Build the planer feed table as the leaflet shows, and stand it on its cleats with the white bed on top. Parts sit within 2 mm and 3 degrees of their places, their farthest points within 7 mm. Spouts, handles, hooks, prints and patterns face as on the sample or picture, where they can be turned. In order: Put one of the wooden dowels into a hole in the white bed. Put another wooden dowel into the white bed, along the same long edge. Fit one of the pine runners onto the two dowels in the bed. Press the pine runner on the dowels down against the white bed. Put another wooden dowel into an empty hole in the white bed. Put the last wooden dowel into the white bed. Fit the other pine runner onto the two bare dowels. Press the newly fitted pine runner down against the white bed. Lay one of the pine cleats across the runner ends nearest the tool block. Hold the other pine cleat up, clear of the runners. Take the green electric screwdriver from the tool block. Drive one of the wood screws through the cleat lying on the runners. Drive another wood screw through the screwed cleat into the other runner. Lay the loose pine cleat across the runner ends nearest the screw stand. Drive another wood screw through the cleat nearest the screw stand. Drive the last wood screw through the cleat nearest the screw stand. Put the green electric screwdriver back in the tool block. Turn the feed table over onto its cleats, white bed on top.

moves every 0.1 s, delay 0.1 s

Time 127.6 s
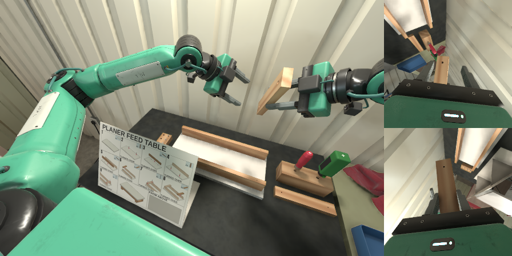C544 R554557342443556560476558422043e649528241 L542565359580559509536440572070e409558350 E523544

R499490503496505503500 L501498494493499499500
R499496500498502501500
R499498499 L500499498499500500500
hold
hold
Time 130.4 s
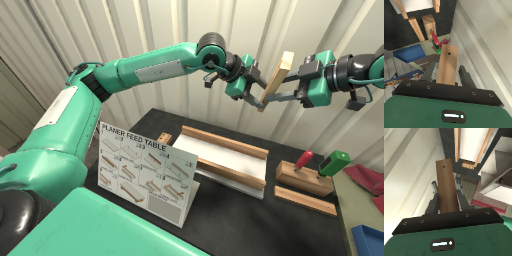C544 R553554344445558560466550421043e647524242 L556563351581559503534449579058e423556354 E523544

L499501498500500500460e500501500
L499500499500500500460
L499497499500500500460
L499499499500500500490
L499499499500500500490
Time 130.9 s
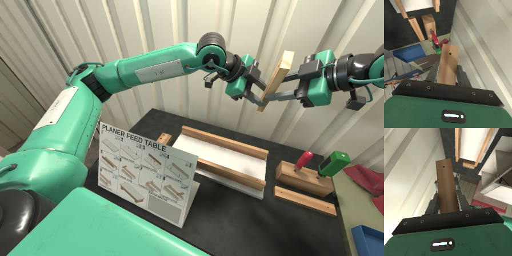C544 R553553344445558560466550421043e647524242 L556563351581559503534449579043e423556354 E523544

L499499499500500500490
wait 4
R499500499500500500524
hold
hold
hold
R499499498
hold
hold
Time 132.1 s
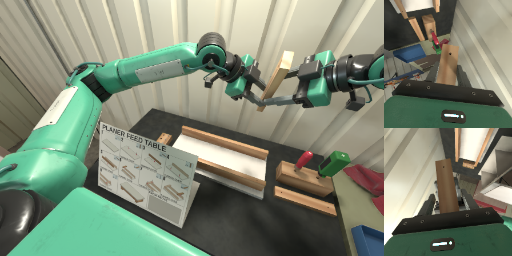C544 R553554344445558560466550421067e647524242 L556563351581559503534449579043e423556354 E523544

R500499499
R503499498 L500499499
R508499495
R516500491500499499500
R526500486502497497500
R527501486505494494494 L500502498502501501500
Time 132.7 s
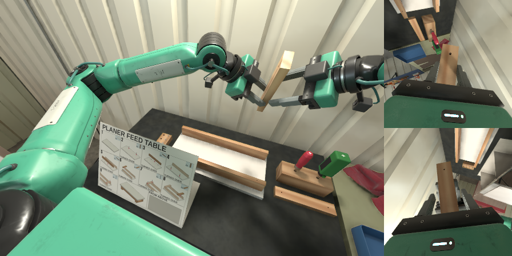C544 R557554342445558560467551421067e649526239 L556563351581559503534449579043e423556354 E523544

R520502489508491492500 L501507499504502503500
R512502492509489491495 L502514501507504505500
R507503495510488490500 L503521502511507508500
R504503496510488490496 L504525503513508509500
R504505495510488490500 L505526503513508510500
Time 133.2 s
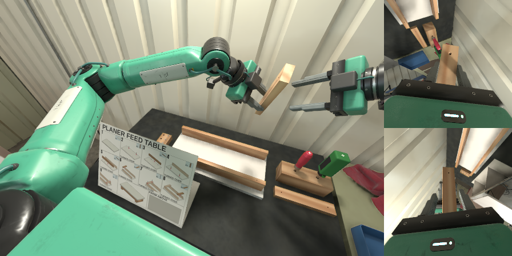C544 R567555337444558559488565425056e654534231 L558570351576565505543444571043e426556355 E523544

R504505494511488490496 L505526502513508510500
R504506493511488490500 L504526502514508510500
R504507493510488490496 L504525502514508510500
R504509493510488489500 L504525502514508510500e518494501
R504511492510489489496e502508495 L504525503513508510500
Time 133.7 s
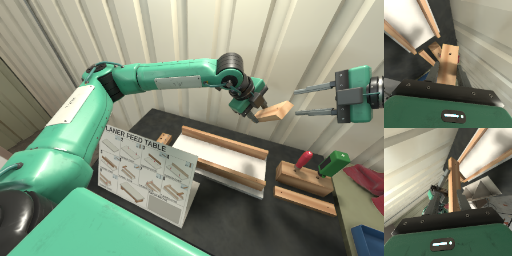C544 R570558335441557557518578440044e656540228 L561585353564576512564439547043e434555356 E523544

R504512492510489489500 L504525503513508510500
R504513492510488489495 L504525503514508510500
R504516491509489489500 L504526503514508510500
R504516491509489489496 L504524504513508510500
R505516491510489488500 L504524503513508510500
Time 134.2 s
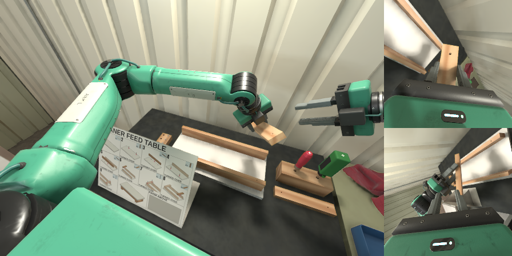C544 R573566331441558555545581463035e658545223 L564599355551583523581445520043e444552357 E523544

R505517491510489488495 L504525503513508510500
R505518491509489489500 L504524503513508510500
R505520491509489489495 L504524503514508509500
R505521491510489488500 L505524504514508509500
R506523491510489488495 L505524504513508510500
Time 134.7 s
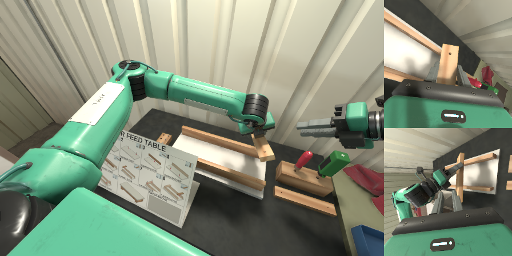C544 R577576326442561554567574489021e659551218 L567613358539584538591460495043e455553356 E523544

R507525491509489488500 L504523503513508510500e524500496
R507526491509489488494 L504523503514508510500
R507527491510489488500e501508490 L505523504514508510500
R508529492510489488497e501507490 L505523504513508510500
R509531493509490488500 L505522503513508509500
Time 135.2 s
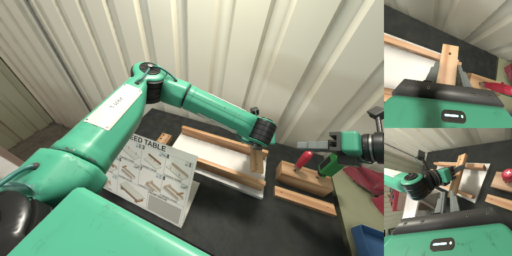C544 R581590322444563554581556517010e659557212 L570627360530579553595482473043e468554354 E523544

R509533494509490488495 L503518502511507508500
R509533495509489488500 L502511501507505505500
R511534497509489488500 L500505501503502503500
R512536500510489488500
R513537504510489488500 L499499499500500500500
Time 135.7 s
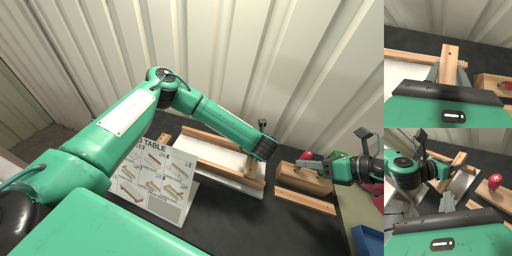C544 R587609320448566554585532542000e659562208 L572636362527573563592500461043e477557352 E523544

R515537507509489488500
R515535510508489489500e499510512
R514532511508489490500e499509513
R511524509506491492500 L498499500
R506515505504495495500
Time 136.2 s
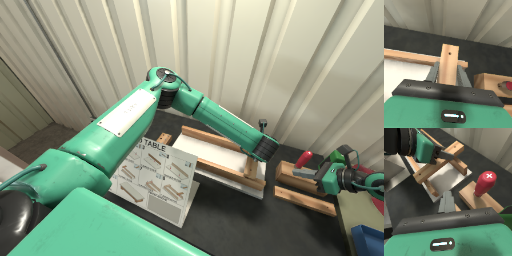C544 R595629324450566555577506563000e659568211 L572636362527573563592500461043e477557351 E523544

R502506502502498497500
hold
R499499500
hold
hold
hold
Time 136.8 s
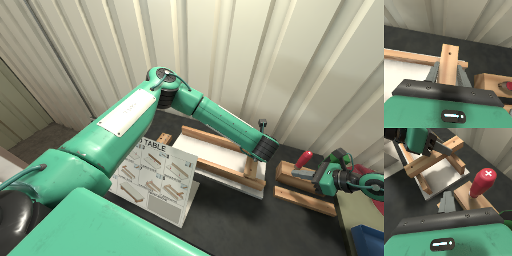C544 R598633326450567555574500567000e659570213 L572636362527573563592500461043e477557351 E523544

hold
hold
hold
hold
R498498500
R497498500 L498499500
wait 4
L498498499
hold
hold
L499499499
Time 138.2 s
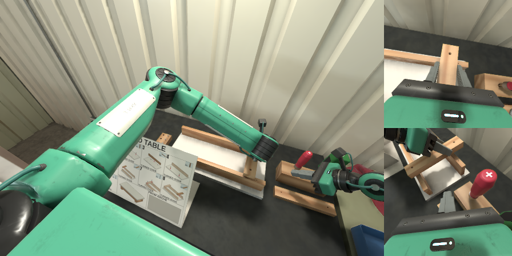C544 R597633326450567555574500567000e659570213 L572636362527573563592500461043e476556352 E523544

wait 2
L503500497
L507502494499500500500
L513505491
L516506489499500501500e520506492
L513508490499500501500e519505492
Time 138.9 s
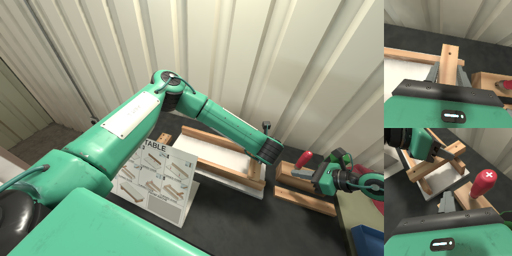C544 R597633326450567555574500567000e659570213 L577638359526574562592500461043e480558350 E523544

L508509494
L503508497499500500500
L500505498
L498502500
R499499499
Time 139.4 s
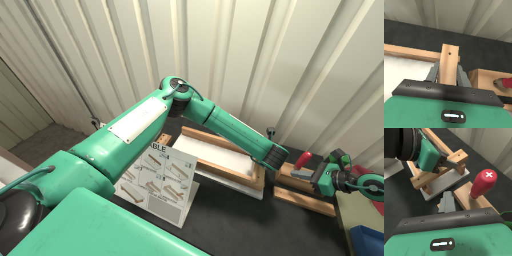C544 R597634326450567555574500567000e658570213 L580643357525575561592501461043e486562348 E523544

hold
hold
L499500499
L499501499
L499502499
L499502499
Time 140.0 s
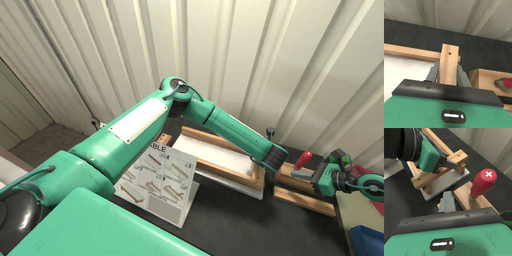C544 R597634326450567555574500567000e658570213 L580644357525575561592501461043e486563348 E523544

hold
hold
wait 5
L497499499
hold
L497500499
